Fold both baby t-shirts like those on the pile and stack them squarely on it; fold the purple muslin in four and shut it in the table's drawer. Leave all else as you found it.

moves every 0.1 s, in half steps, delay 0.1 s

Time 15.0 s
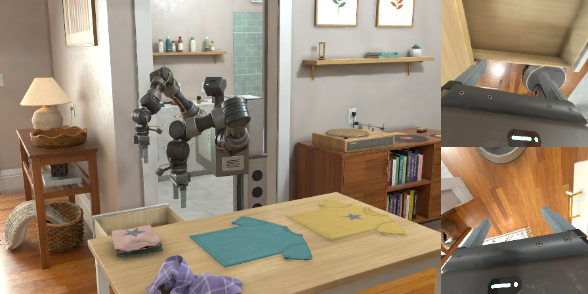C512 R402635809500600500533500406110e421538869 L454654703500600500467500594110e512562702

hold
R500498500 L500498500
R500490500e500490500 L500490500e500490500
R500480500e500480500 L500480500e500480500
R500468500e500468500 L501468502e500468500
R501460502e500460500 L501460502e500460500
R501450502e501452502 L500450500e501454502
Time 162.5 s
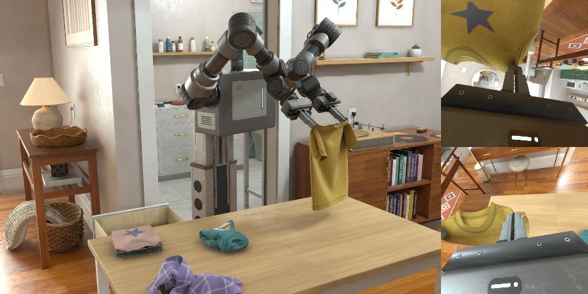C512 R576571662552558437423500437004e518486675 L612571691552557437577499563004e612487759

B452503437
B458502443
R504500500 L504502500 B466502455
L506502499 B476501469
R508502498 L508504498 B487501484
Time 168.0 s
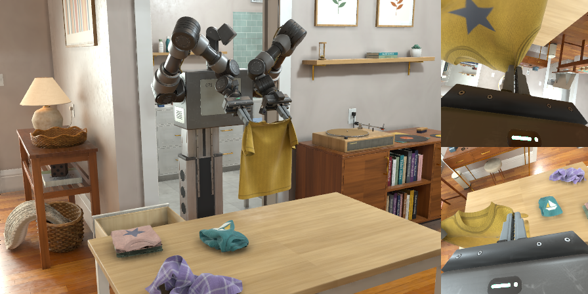C512 R524571688536558427410500456004e465486717 L565571708536557427590500544004e577487775

hold
R504500495 L504500495
R509500488497500499500 L509500488497500499500
R518498475496500498500 L519500477496500498500
R525498464493500497500 L524498467493500497500
R531498454491500496500 L532498456491500496500
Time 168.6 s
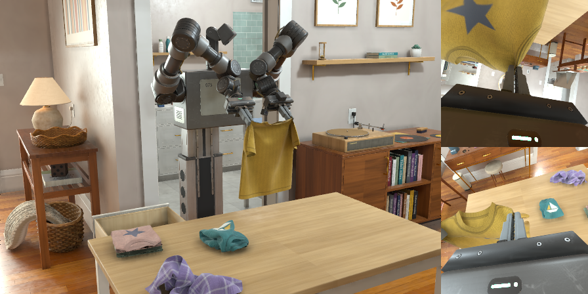C512 R527571685537556426410500456004e465488716 L568571705537556426590500545004e579488774

R537498448490500494500 L535498449490500494500
R537498445490500494500 L538498447490500494500
R536498444490498494500 L538496447490500494500e521524492
R536496444490498494500e504526484 L537496448488500496500e519522493
R534496445490498494500 L534496447488500496500
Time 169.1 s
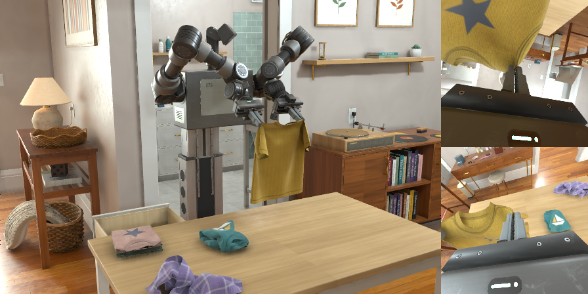C512 R536571672539548422411500455004e466495711 L577571693540548422589500545004e585494772

R536496446490500494500 L533498446490500494500
R534498445490500494500 L533498446491500496500e527536491
R534498445488498496500 L534498445491500496500e534544491
R534498445487498494500e495544473 L534498447488500496500e530542492
R533496446489498493500e495546473 L533498446488500496500e520536490
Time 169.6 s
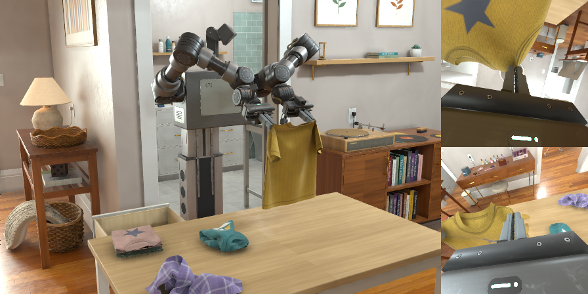C512 R544570659542540418411499455004e468502707 L585570679542540418589500546004e591502770

R529498443490500494500 L530496445488500496500e520538490
R530498440490500494500 L530498440490500494500e522546489
R535500437489500493500e505546481 L533500438490500494500e515546486
R540504434489498493500e507552480 L535504433487502494500e514550485
R537508429490498494500e510556482 L536506427487502494500e506550483
